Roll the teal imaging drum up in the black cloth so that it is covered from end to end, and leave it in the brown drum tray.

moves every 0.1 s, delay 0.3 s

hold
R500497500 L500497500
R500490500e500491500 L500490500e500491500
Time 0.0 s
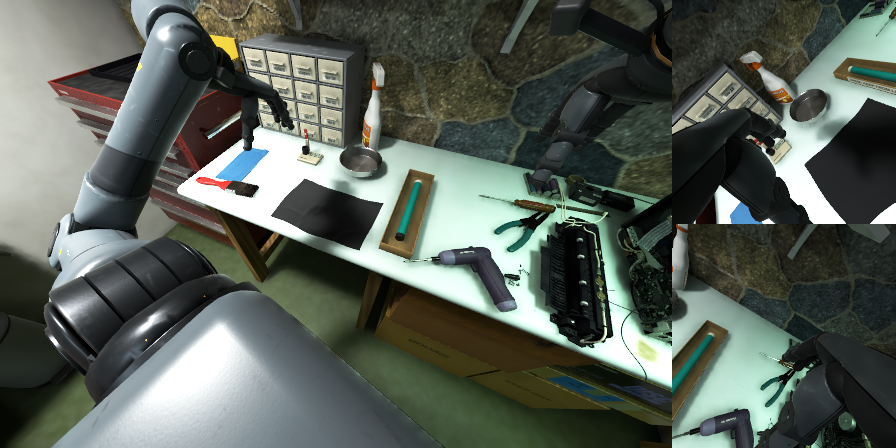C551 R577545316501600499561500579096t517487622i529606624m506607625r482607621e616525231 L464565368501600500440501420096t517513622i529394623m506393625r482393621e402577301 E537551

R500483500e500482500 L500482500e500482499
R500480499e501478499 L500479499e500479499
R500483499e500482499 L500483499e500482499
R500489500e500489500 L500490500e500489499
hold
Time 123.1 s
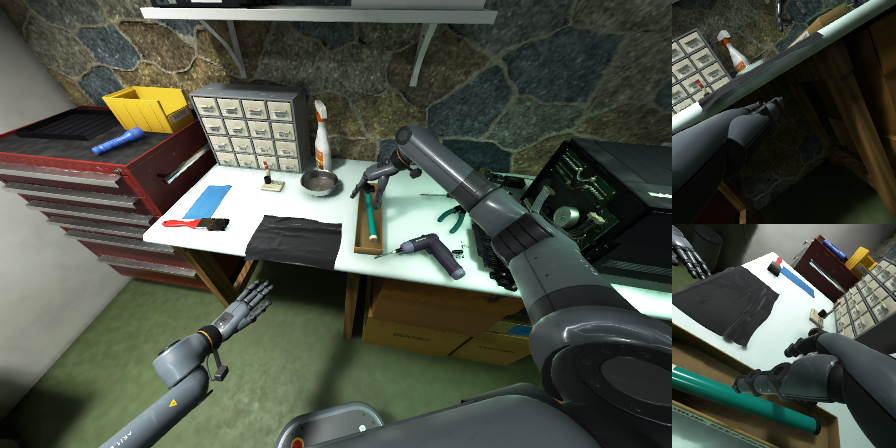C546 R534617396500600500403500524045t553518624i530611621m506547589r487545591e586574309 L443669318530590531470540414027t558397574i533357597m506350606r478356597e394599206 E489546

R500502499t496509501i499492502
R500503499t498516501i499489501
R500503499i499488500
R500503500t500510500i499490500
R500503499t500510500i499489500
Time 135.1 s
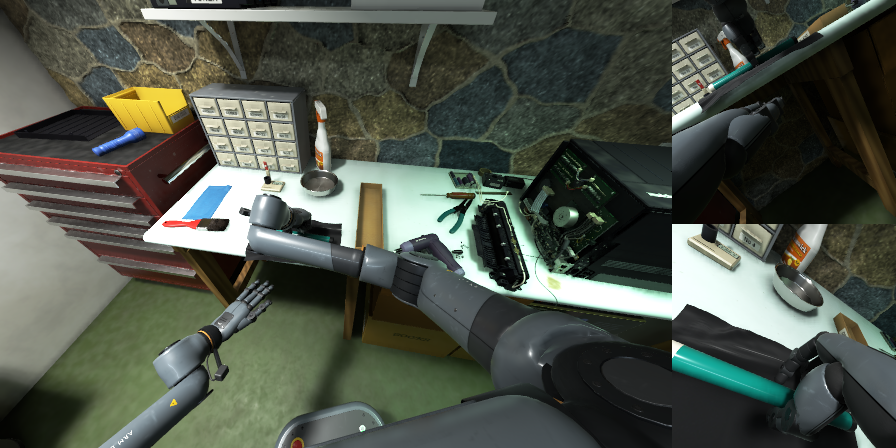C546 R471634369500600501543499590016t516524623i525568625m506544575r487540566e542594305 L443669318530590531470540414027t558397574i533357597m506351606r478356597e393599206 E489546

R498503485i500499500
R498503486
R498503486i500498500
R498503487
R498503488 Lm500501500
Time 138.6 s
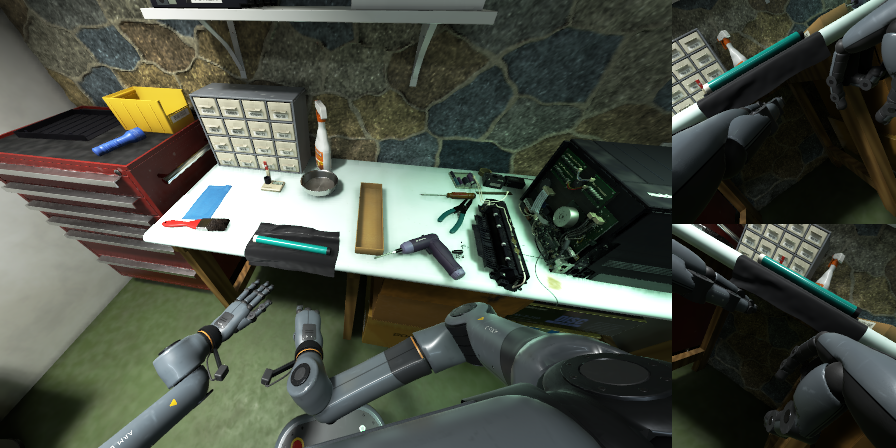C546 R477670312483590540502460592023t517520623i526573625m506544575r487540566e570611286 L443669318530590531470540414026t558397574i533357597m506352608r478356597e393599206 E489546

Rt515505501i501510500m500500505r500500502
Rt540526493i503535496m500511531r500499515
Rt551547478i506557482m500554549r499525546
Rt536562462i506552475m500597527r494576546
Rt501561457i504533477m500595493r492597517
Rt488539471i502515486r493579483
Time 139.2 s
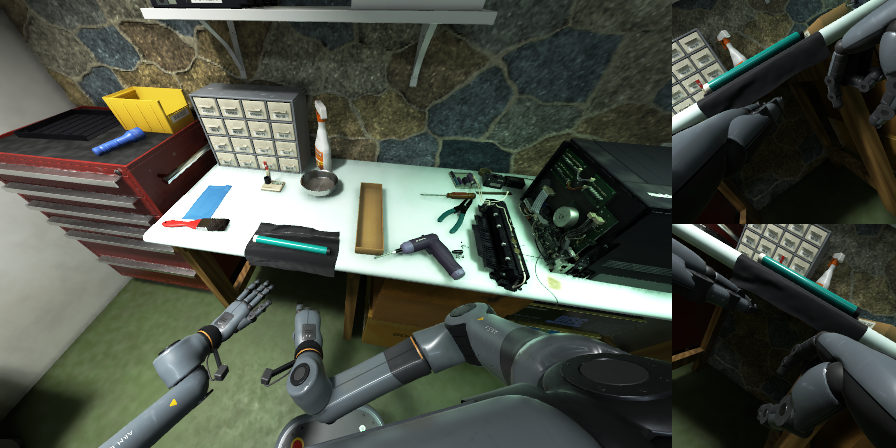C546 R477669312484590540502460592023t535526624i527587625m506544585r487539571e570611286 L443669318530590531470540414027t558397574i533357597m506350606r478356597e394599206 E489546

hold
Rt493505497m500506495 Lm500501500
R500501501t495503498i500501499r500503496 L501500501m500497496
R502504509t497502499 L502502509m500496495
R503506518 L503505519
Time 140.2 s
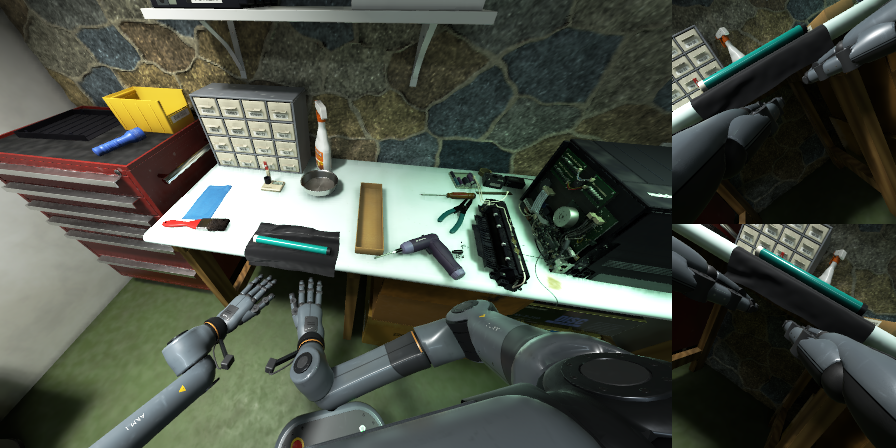C546 R479671319484590540502460592029t558603574i533643596m506653601r478644597e570610288 L445670325530590531470540414027t558397574i533357597m506351606r478356597e394602213 E489546

R502493512m500501498 L502492510
R500490502m500501498 L500489501
R499487494m500502497 L498487494
R499487489 L498486489m500501500
R498488487m500503496 L498487487m500497496
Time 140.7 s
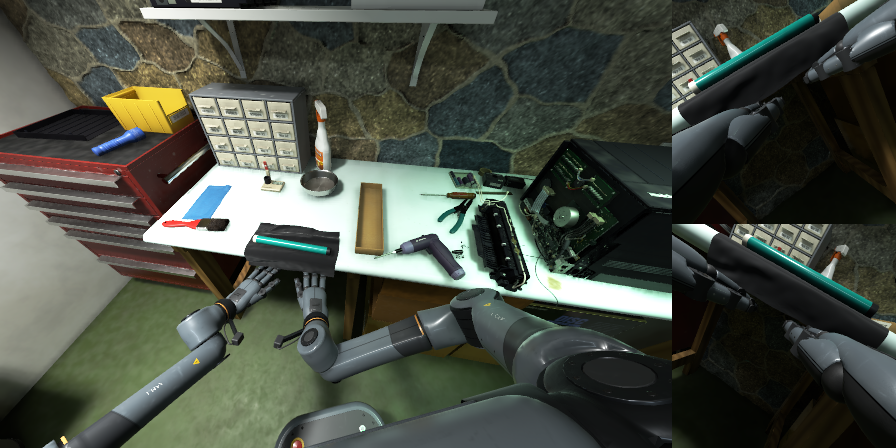C546 R481670330484590539502460592028t558603574i533643596m506652604r478644597e572606292 L447669336529590532469540414027t558397574i533357597m506350606r478356597e394603223 E489546

R497488486 L498488486m500496495
R497488485e499500500 L498489485
R497487485e499499501 L498487485
R498484488 L498483488
R499482491 L499481492
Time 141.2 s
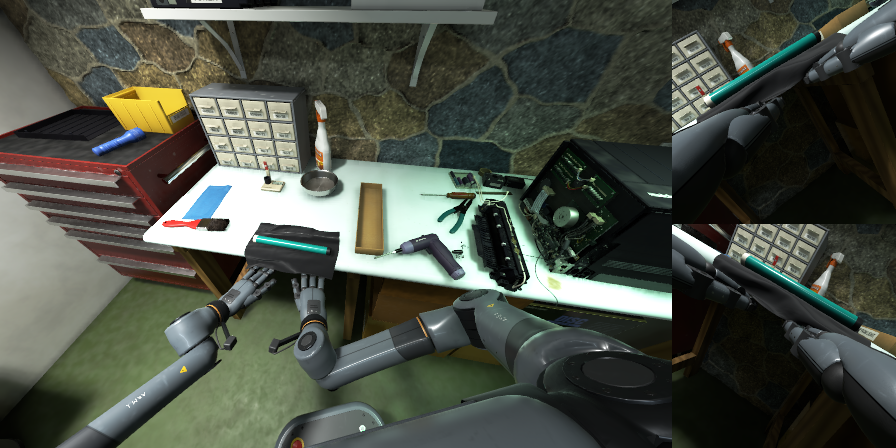C546 R480664326484590540502460592027t558603574i533643596m506650605r478644597e573607291 L446662331529590532469541414026t558397574i533357597m506352607r478356597e391599217 E489546

R499480495m500502497 L499480496
R500479499m500503496 L500479500499500499500
R501478503e503494507 L500479504
R501478507498499500500e505491509 L500479509498500501500
R502478509496499500500m500503496e507491508 L500479512496500502500
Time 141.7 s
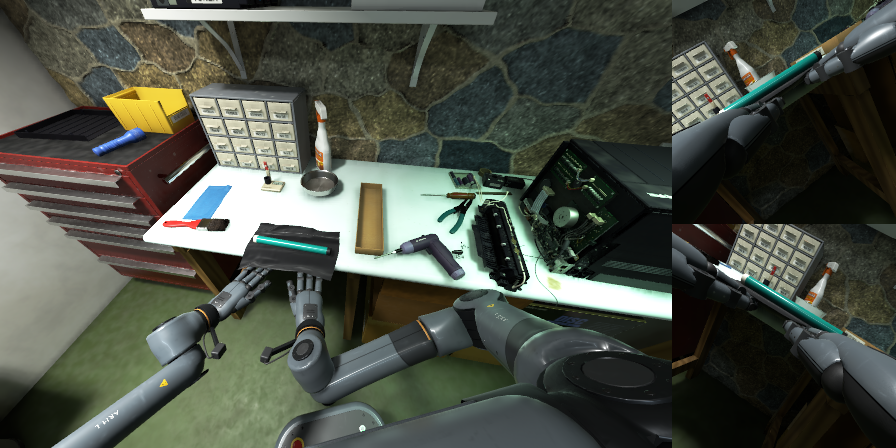C546 R479656319484590540502460592027t558603574i533643596m506650605r478644597e574607291 L445654325529590532469541414027t558397574i533357597m506350606r478356597e387593211 E489546

R503479508492499500500e508490507 L500480512493501503500m500501500
R504480508489498499500 L499481510490502504500m500497496
R505479507485497499500 L497479510487502506500m500496495
R505479507483497499500 L495478510485502507500
R505480508482497499500 L496479510484502507500
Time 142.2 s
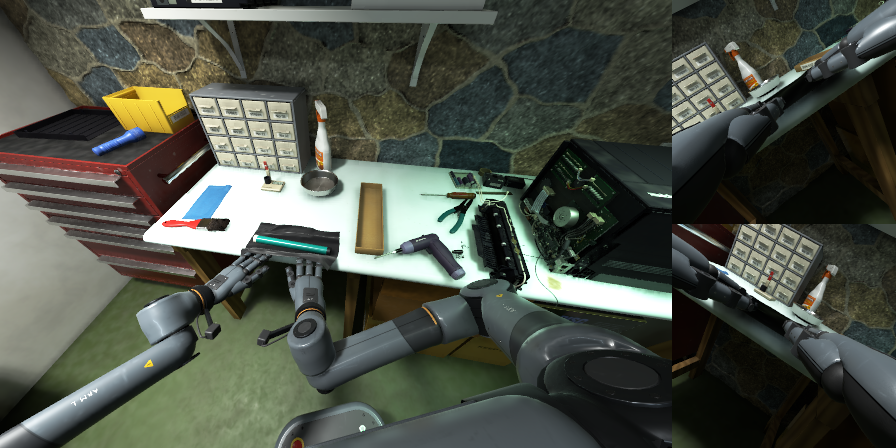C546 R480643322483593533501467594027t558603574i533643596m506650605r478644597e577602295 L445641329527593526468534412026t558397574i533357597m506351607r478356597e380582220 E489546

R505481509482497499500 L497480511483502507500
R505482510482497499500e505487509 L499481512483502507500
R504483510482497500500e503487510 L500482513483503507500
R504485512483497499500e501488509 L501483514483503507500
R504487512485498499500 L501485514485502506500m500501500
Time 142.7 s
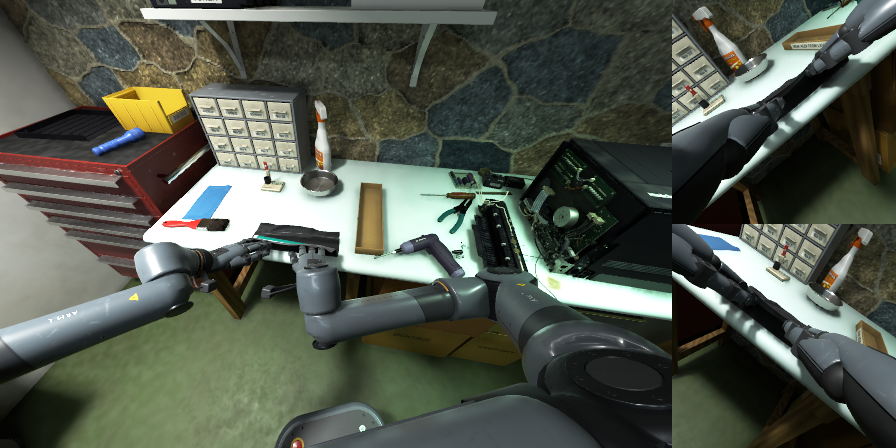C546 R482632325484599501496498600027t558603574i533643597m506650606r478644597e582596298 L443631333516599497461503408027t558397574i533357597m506350606r478356597e376560241 E489546

R504493512488498499500 L502492514489502504500m500497496
R503500512492499500500 L502500513493501503500m500496495
R502507512 L502507512m500495493
R502511511 L502512510499500501500m500499499
R501508507m500503495 L501510506m500496495
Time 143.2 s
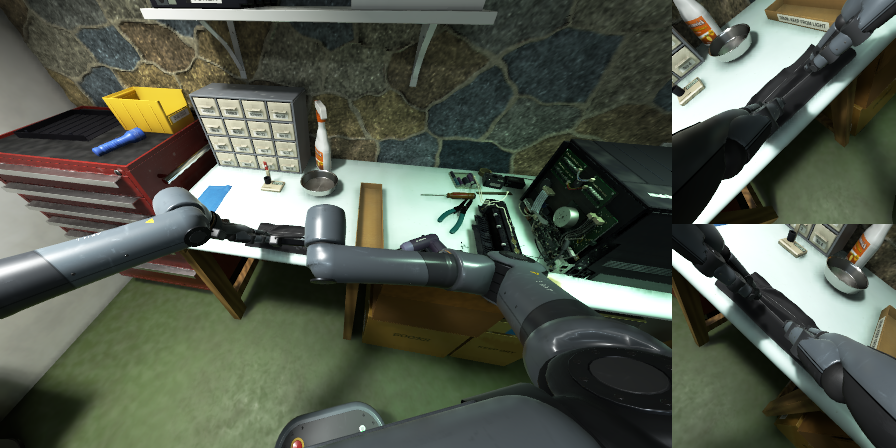C546 R485625331486595471491528596027t558603574i533643597m506650606r478644597e582590303 L443623339503595469458473414026t558397574i533357597m506352608r478356597e381556258 E489546

Rm500503496
L500500500m500496495
Lm500497496
hold
Lm500499498
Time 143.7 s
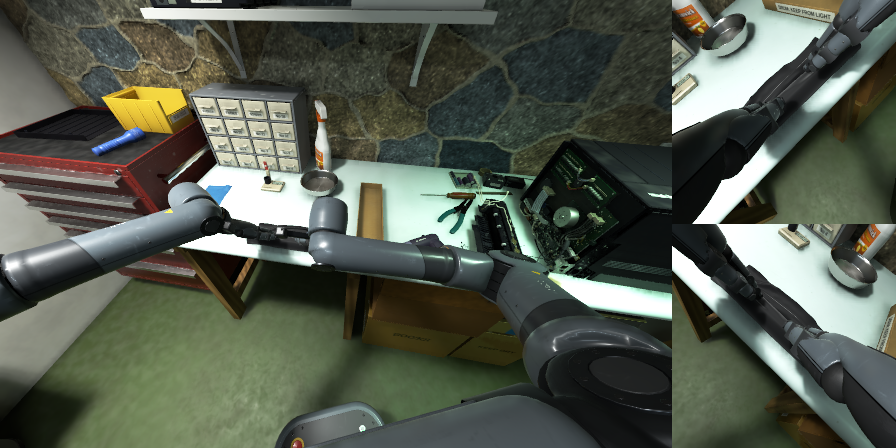C546 R485628335486594468491531595027t558603574i533643597m506650605r478644597e582590302 L444627343501594466458470415028t558397574i533357597m506347602r478356597e384559263 E489546

R500502499501500500500 L500501500501500499500
R500503498505500500500 L500503498504499498500
R499505497509501500500 L500505496508498497500m500498497
R498507496512502501500 L500507496512498495500m500498497
R497509497515503501500 L501509496514498494500m500498497
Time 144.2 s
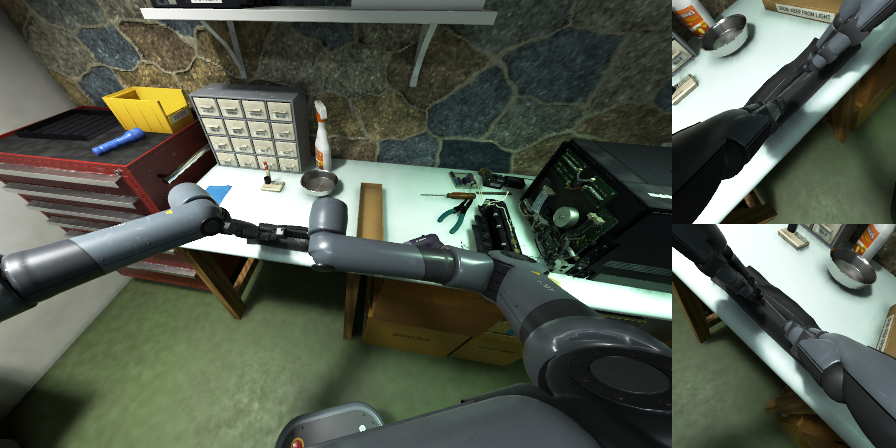C546 R485628335486594469491530595027t558603574i533643597m506650605r478644597e582591302 L444627343502594466458470414029t558397574i533357597m506346601r478356597e384559263 E489546

R498511498516503500500 L501511496515498494500m500498497
R497512498516503501500 L502512496515498494500m500498497
R497513498516503501500e499507495 L503513496515498493500m500498497
R497514499517503501500 L504514497515498493500m500497496
R497514501517503501500 L504515498515498493500
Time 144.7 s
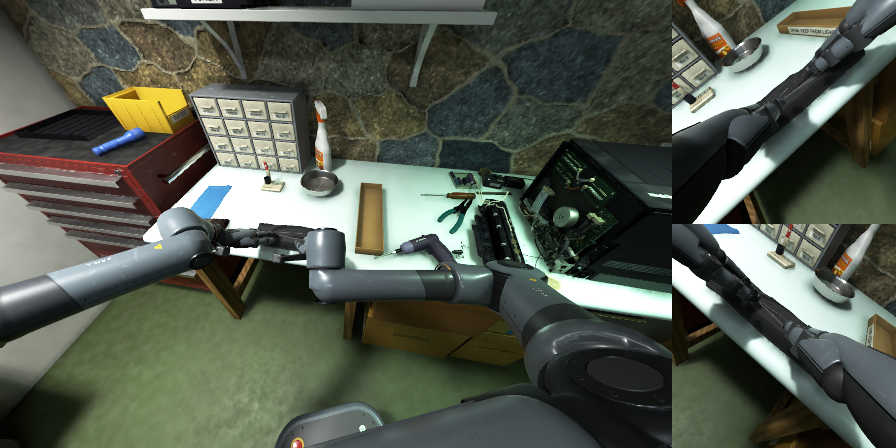C546 R485633335485599493495506600027t558603574i533643597m506650605r478644597e583594299 L445631343512599489460494409028t558397574i533357597m506349604r478356597e379562252 E489546

R498513501515502501500 L504514499514498494500
R498511501513502500500 L504512500512498495500
R498510501510502500500 L503511501509498496500m500498497
R499510501506501500500 L502512501506499498500m500497496
R500508501503500501500 L501510500503499499500
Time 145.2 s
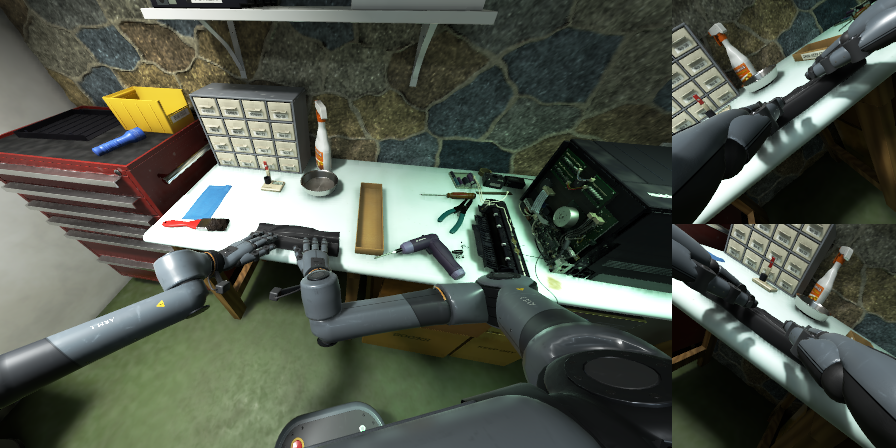C546 R483640336483596524500475597027t558603574i533643597m506650605r478644597e582599296 L447638343524596517465525410027t558397574i533357597m506349604r478356597e379575239 E489546

R500505501m500501498 L500507500m500498496
R500503501500500500500m500501498 L500505500499500500500m500497496
Rm500499500 Lm500497496
Rm500503496 Lm500498496r500503503
Rm500503495 Lm500499496r500504504
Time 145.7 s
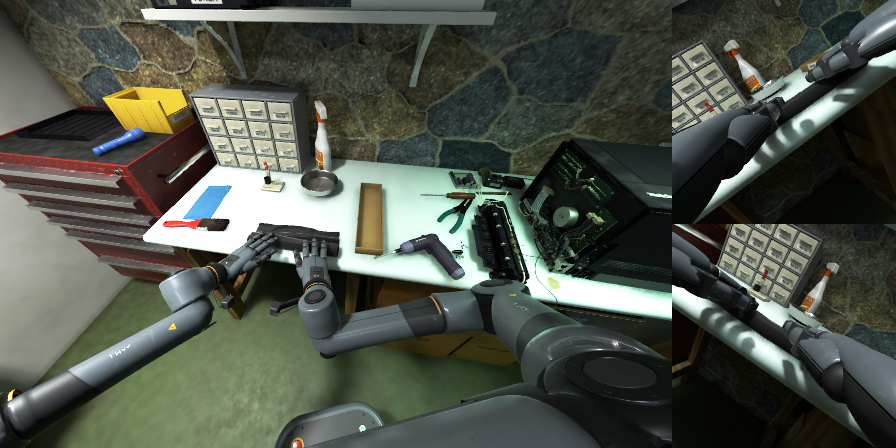C546 R482643337483592536501464593028t558603574i533643597m506652603r478644597e580601295 L448641344528592528468537413029t558397574i533357597m506346601r478354595e383587233 E489546

Rm500503494 Lm500499497r501505505
Rm500503494 Lm500501500r501505505
Rm500504493r500499501 Lm500502503r501505506
R501501504m500505491 L500503504
R502503511m500504492r500498502 L501504511m500502503
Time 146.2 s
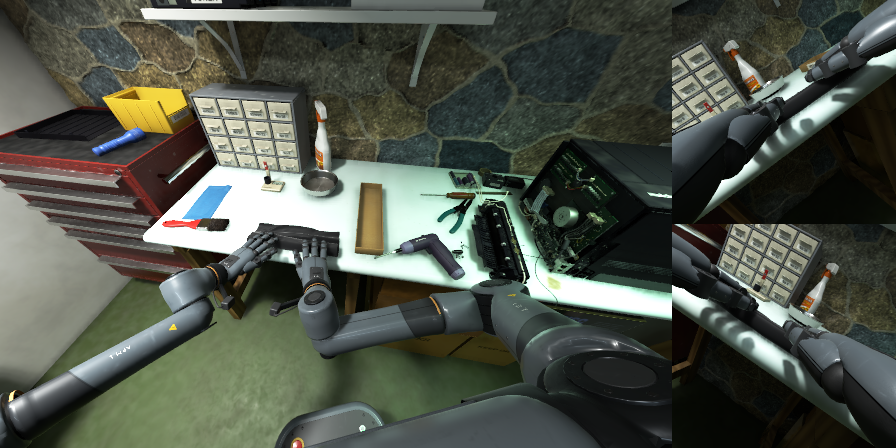C546 R482644336483592536501464593029t558603574i533643597m506653602r478645596e580601294 L448642343528592529468537413029t558397574i533357597m506345598r478354595e383587233 E489546

R503504518m500501498 L502506518
R504505521r500498502 L503507521
R504505521m500499500 L503507521
R504504521r500499502 L503507521
R503504520 L502506521
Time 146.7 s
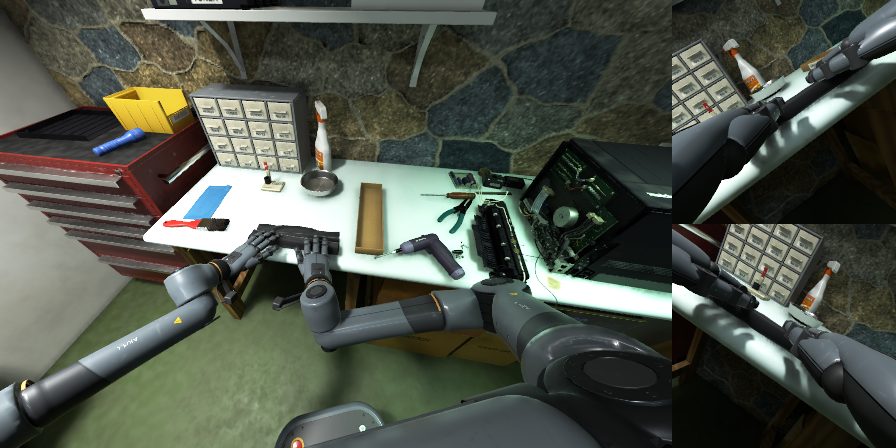C546 R483645341484592536501464593030t558603574i533643597m506656598r478644596e581601295 L449642348528592529468537413028t558397574i533357596m506347601r478356597e384588237 E489546

R503504519m500502497r500501500 L502505520
R503504515 L502505515r500502503
L501504508r500501502
Rm500502497r500497503
hold
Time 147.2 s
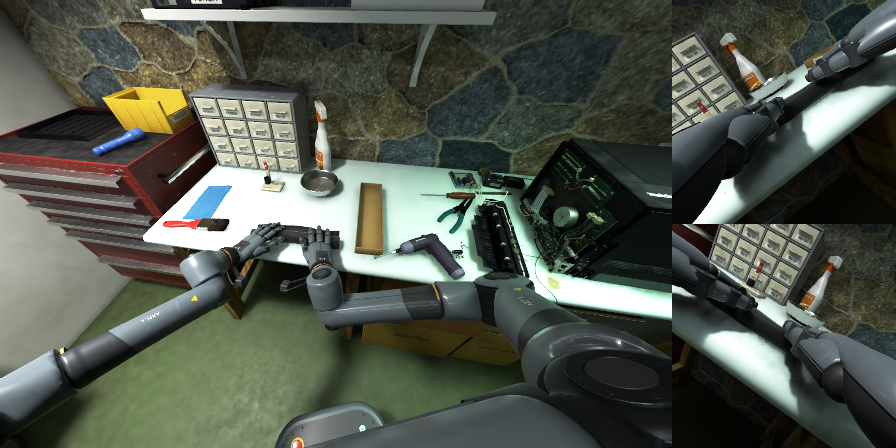C546 R485646352484592536501464593029t558603574i533643597m506653601r478645597e581599297 L450644359528592528468537413028t558397574i533357597m506347602r478357598e387589247 E489546

R500503500m500502497 Lr500501502
Rm500502497r500500499
R501502505r500500499 L500504505r500503503
R502503513m500501498 L501505513r501506506
R503503521m500503496r500501500 L503506520r500501501
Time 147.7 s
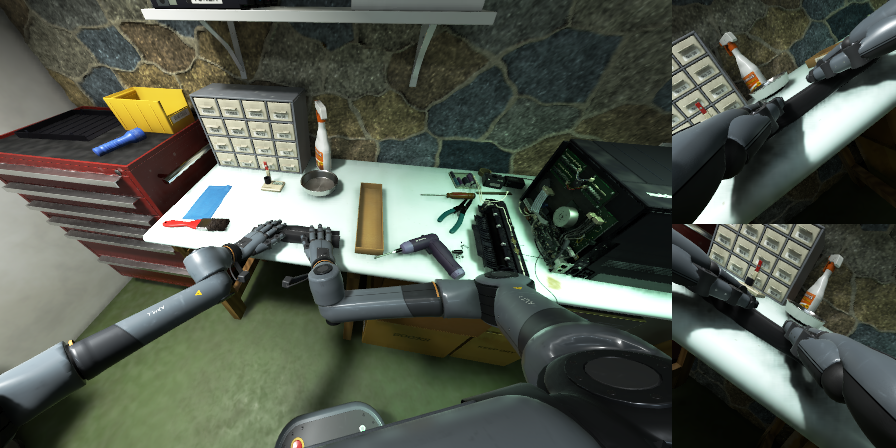C546 R485646354484592536501464593028t558603574i533643597m506653602r478643598e581598297 L451644361528592528468537413028t558397574i533357597m506347602r478356598e388589249 E489546

R504504525m500503496 L503507524498499500500r500499498
R505505525m500503496 L503507526r500497495
R505505525 L503506526t501500500r500496495
R505505525 L503505526
R505506526t499501500 L503507527t499499500
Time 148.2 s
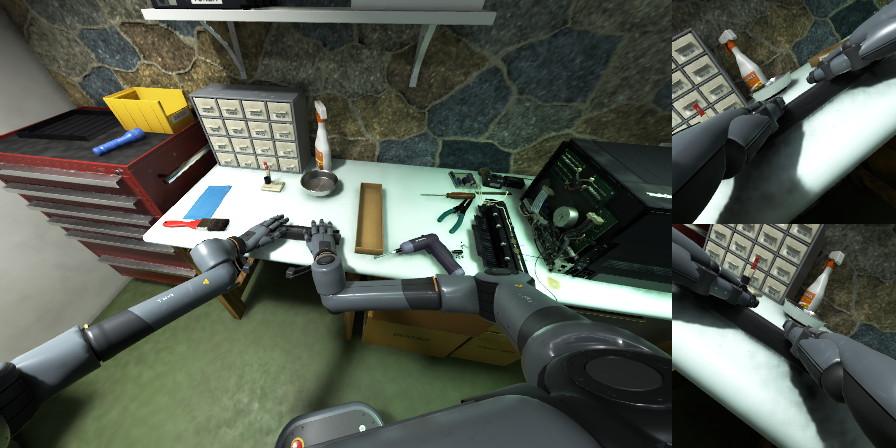C546 R486647360483592536501464593028t558603574i533643597m506652603r478644597e581597298 L452644367528592528468537413028t558397574i533357597m506347602r479360603e391588256 E489546

R505507527t498501500 L503507528
R505507526 L502507527
R506507526 L502507527
R506508526t498500501 L502508528t499500500
R505509525t499500501 L502508527500499501500
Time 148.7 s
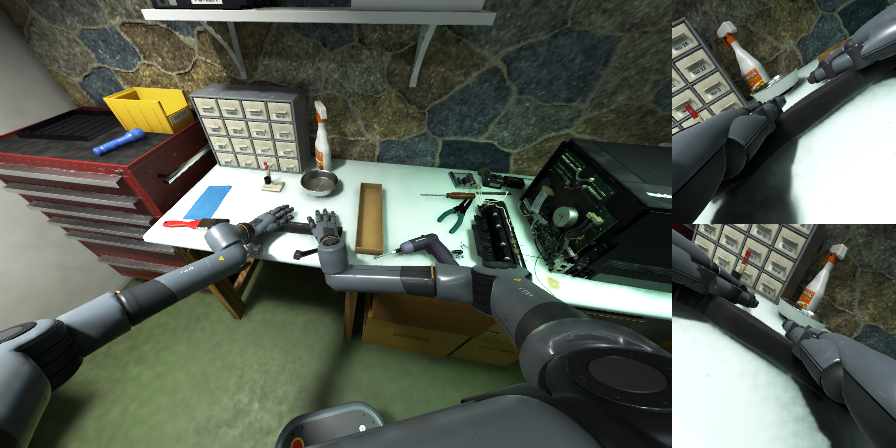C546 R489647376483592536501464593028t560603573i533643597m506653602r478644597e579595301 L455645383529592528468536412028t560397574i533357597m506347602r479359602e398585270 E489546

R505509523t499500501 L502507524t499500500
R504508516 L501506518
R502507507t500500501
Rt501499500 Lr500497496
Lr500496495
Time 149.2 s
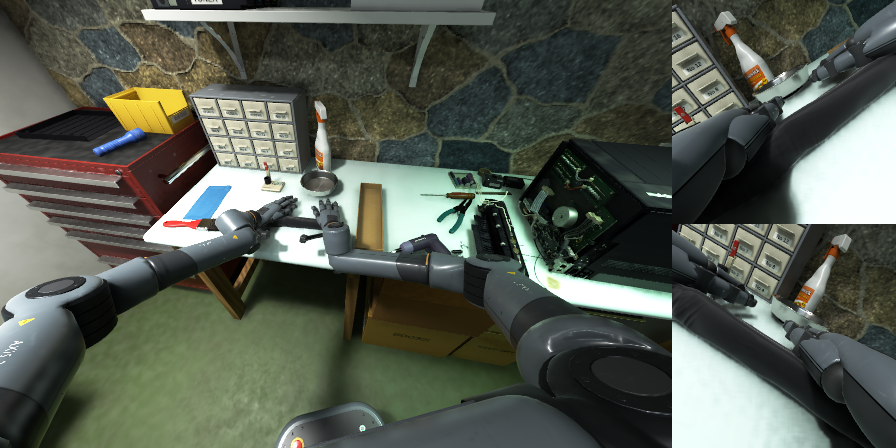C546 R491648389483592535501465594028t558603574i533643597m506653602r478644597e575593304 L458645396529592527469536412028t558397574i533357597m506347602r479359601e408577283 E489546

R500507500t497501500 Lt500500501
Rt496502500 Lr500497496
Rt495502500 Lr500501500
Rt498501500
R499503500 L497502502t501500500r500497496
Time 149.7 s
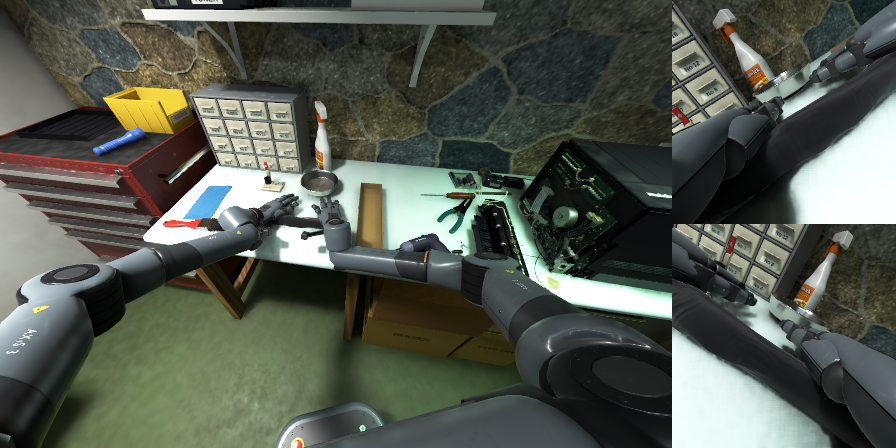C546 R492648391483592535501465594030t561602574i533643597m506653602r478644597e575593305 L458645398528592527468536412028t558397574i533357597m506347602r478358600e410576286 E489546

R499493500 L498492501r499495494
R497482499499502499500e502492505 L494483495t499500500r499495493
R492472497497507499500t500500499e494489509 L487480480r500496495
R487469495494510499500t501500500 L478482466501500499500r500501500
R483471494491513499500 L473487458
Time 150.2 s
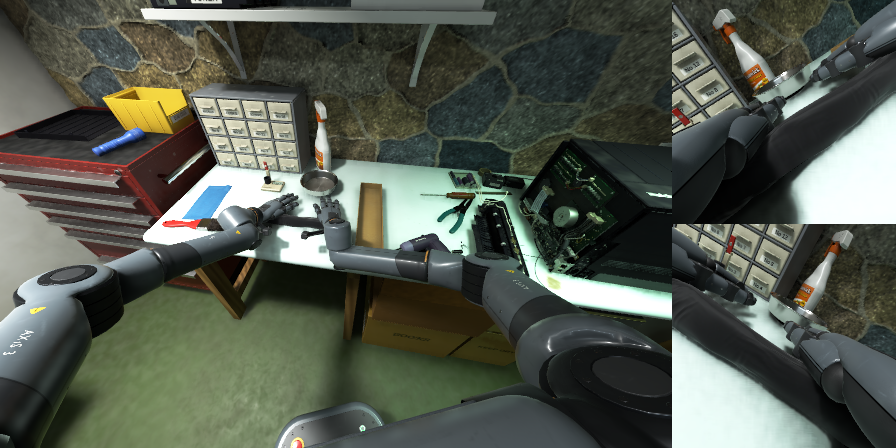C546 R492647390484593534501466594028t557604574i533643597m506653602r478644597e575593304 L458644397528592527468535412028t559397574i533357597m506347602r479359601e409575284 E489546

R482475495489514498500 L471492456501500499500
R483477495489514498500 L472494455r499495494
R484477495490514498500 L472494455501500499500
R484477494490515498500 L472493455
R484477495490515498500 L472493455
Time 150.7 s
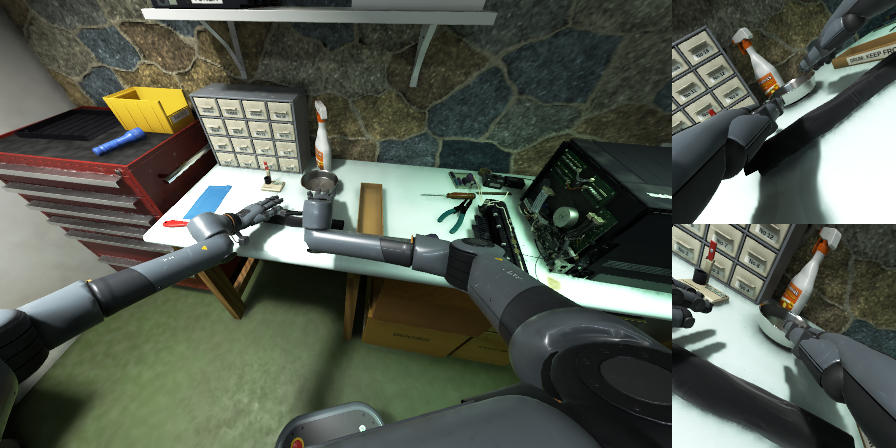C546 R486632388491597524520478595028t558603574i533643597m506653602r478644597e566588310 L446636380528591529469538413028t558397574i533357597m506347602r479361604e391577265 E489546

R484478496490513498500 L472493456500501499500r500501500
R486480496491512498500 L475494461
R490485496494509499500 L481496470500500499500
R493490498496506499500 L488497480r499495494
L495499491
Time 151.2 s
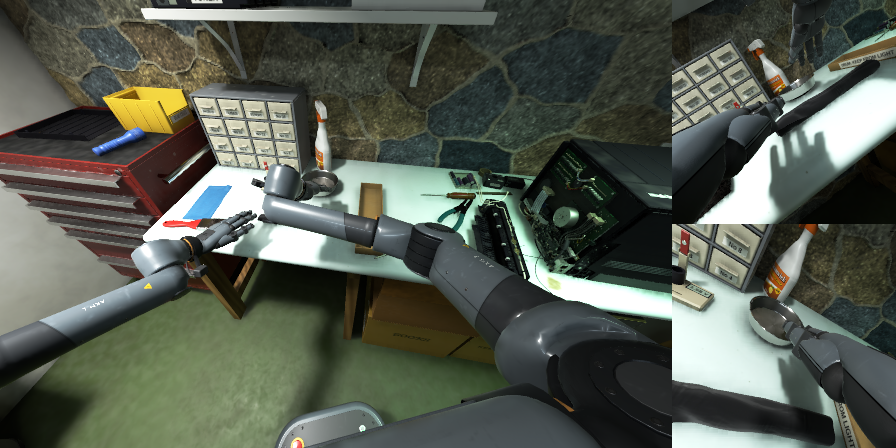C546 R477620385498600507545495589028t558603574i533643597m506653602r478644597e546582313 L429632356529590532469540414028t558397574i533357597m506347602r478359601e378570240 E489546

hold
hold
R500500500
Rt501499500i500499501
Rt513489506i499493508m500487511r501495504 L500500499
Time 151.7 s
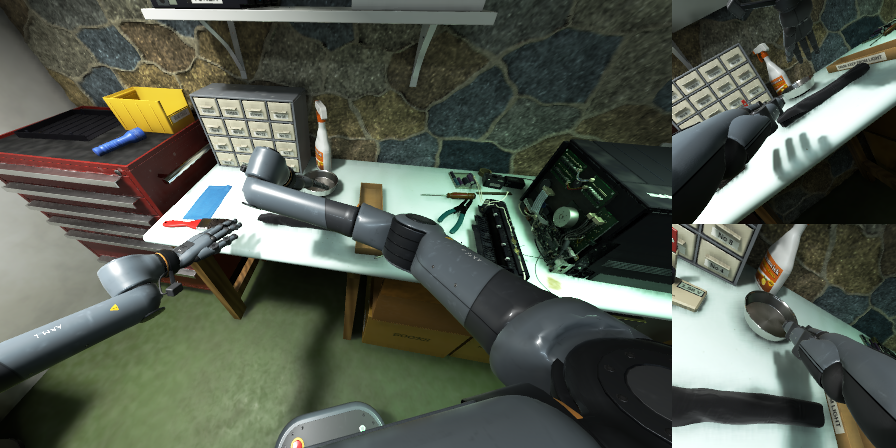C546 R474615384500600500554500584028t558603574i533643597m506653602r478644597e537578314 L423630347529590532470540414028t558397574i533357597m506347602r479359601e375565232 E489546

Rt523463523i498480518m500440524r503467520
Rt510434540i496470523m500403499r508419512
Rt473414543i497471518m500412464r508406472
Rt443419527i498481510m500453450r505435452
Rt451449510m500487469
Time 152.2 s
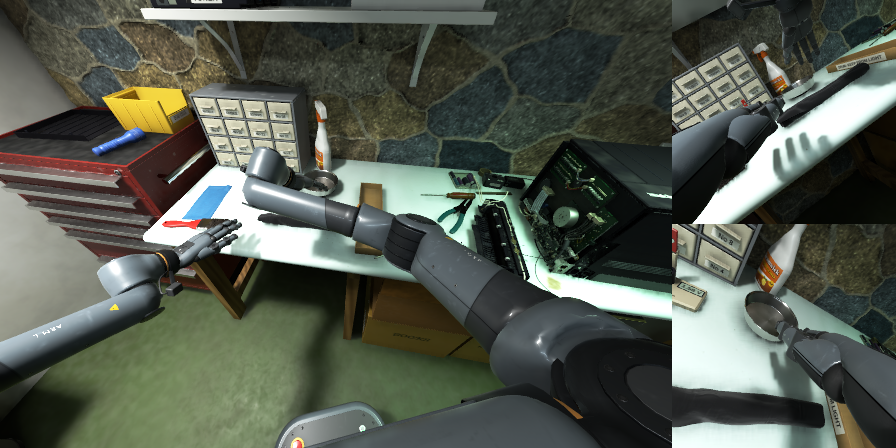C546 R474615384500600500554500584026t571591581i532635605m506632618r479634606e537578314 L423630347529590532470540414028t558397574i533357597m506347602r478359601e375565232 E489546

Rt468473498m500499490r500497486
Rm500500497r500499494
R500501500t493503500i500496501m500500499r500500496
R500504500500499500500t497510501i499490501e504499501
R500508499500498500500t499513501i499489501
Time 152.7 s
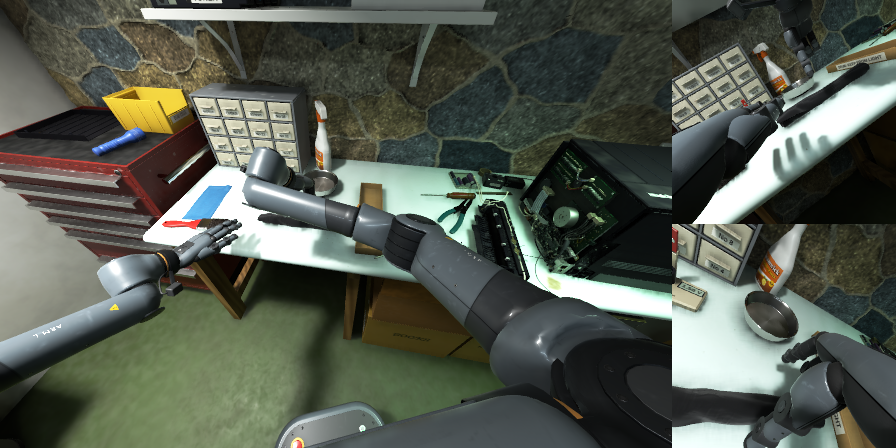C546 R474615384500600500554500584067t524492624i529605624m506544576r487540571e537578314 L423630347529590532470540414028t558397574i533357597m506347602r478359601e375565232 E489546

R501512499500497500500t500512500i499488500
R501515500500496500500t500511500i499489500
R501517500500496500500t500506500i499489500
R501517500500496500500t500507500i500495500
R501515500i500496500
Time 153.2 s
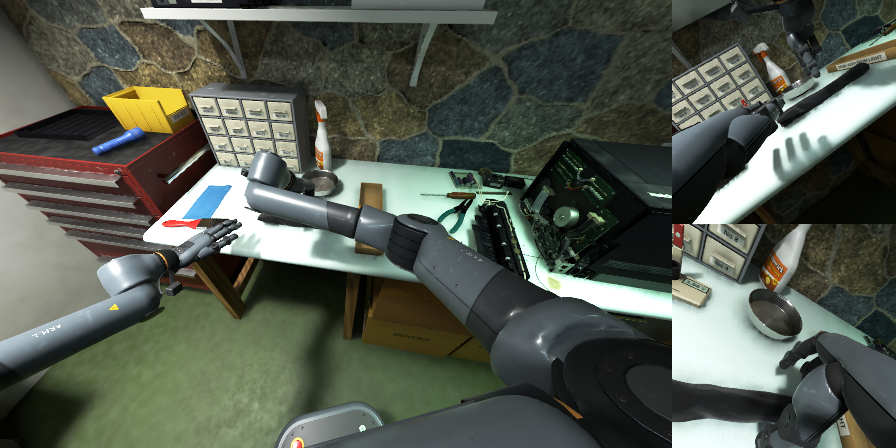C546 R474617383500600500552500585053t517500624i528594625m506544575r487540567e539578314 L423630347529590532470540414028t558397574i533357597m506347602r478359601e375565232 E489546

R500512499500499501500t500504500i500497500r500500499
R500510499t500498500i500499500
R500508500t499500500i500498500
R500507500t500506499i500492499m500500498r500500499
R500506500t500501500i500499500m500499500r500500501
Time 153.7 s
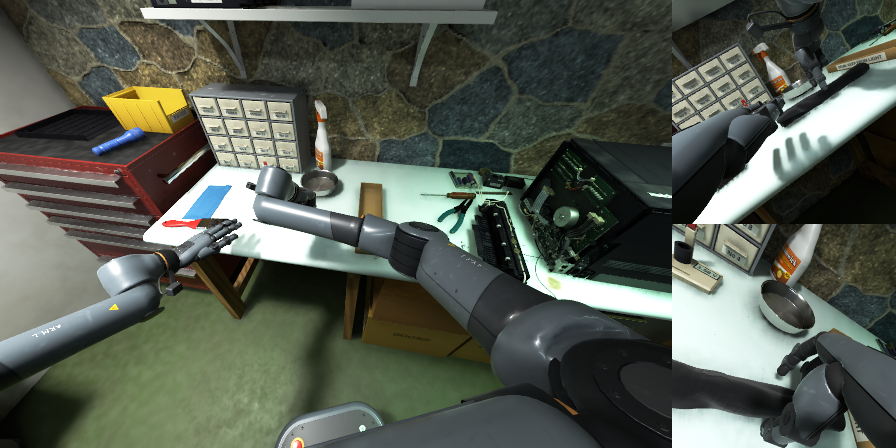C546 R474627383500600500547500588035t517512624i527582625m506544575r487540567e540582312 L423630347529590532470540414028t558397574i533357597m506347602r478359601e375565232 E489546

R500506500i500502500r500500501
R500506500m500500501
R500505500t500499500
R500505500 Lr500501500
R500505499 Lr500497496
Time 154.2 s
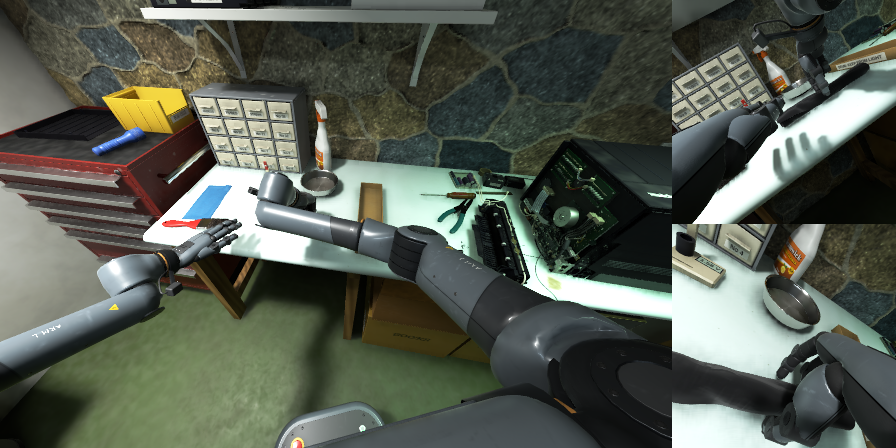C546 R474630383500600500547500588032t517513624i526579625m506543575r487540567e540583312 L423630347529590532470540414028t558397574i533357597m506347602r478359601e375565232 E489546

R500504499
hold
hold
Rt500502500i500498500
Rt500505500i500495500
